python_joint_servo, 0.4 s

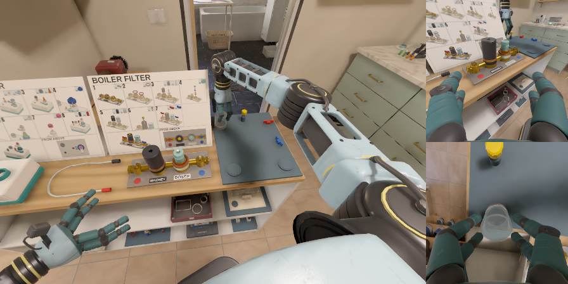R joints 82 35 -79 49 -99 90 23, 613 -325 81, 0 0 -100, -99 17 0, 50, tips 19 -33 131, 19 33 131, -19 33 131, -19 -33 131. L joints -28 17 15 135 83 -67 31, 380 146 99, 50 -81 -31, -85 -52 0, 112, tips 19 66 131, 19 -66 131, -19 -66 131, -19 66 131. Torso joints 697. Base. Head -27 49. Camera 123 -36 544, 59 -30 -75, -45 -89 0
right.servo_j([1.425, 0.606, -1.375, 0.855, -1.734, 1.574, 0.403])
right.gripper.move(0.050)
right.move_thumb(0.019, -0.033, 0.131)
right.move_index(0.019, 0.033, 0.131)
right.move_middle(-0.019, 0.033, 0.131)
right.move_ring(-0.019, -0.033, 0.131)
left.servo_j([-0.488, 0.293, 0.265, 2.360, 1.445, -1.166, 0.536])
left.gripper.move(0.112)
left.move_thumb(0.019, 0.066, 0.131)
left.move_index(0.019, -0.066, 0.131)
left.move_middle(-0.019, -0.066, 0.131)
left.move_ring(-0.019, 0.066, 0.131)
torso.move(0.697)
base.move(0.000, 0.000, 0.000)
head.move(-0.469, 0.851)

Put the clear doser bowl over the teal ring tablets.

right.servo_j([1.406, 0.598, -1.379, 0.840, -1.738, 1.549, 0.398])
right.gripper.move(0.051)
right.move_thumb(0.019, -0.034, 0.131)
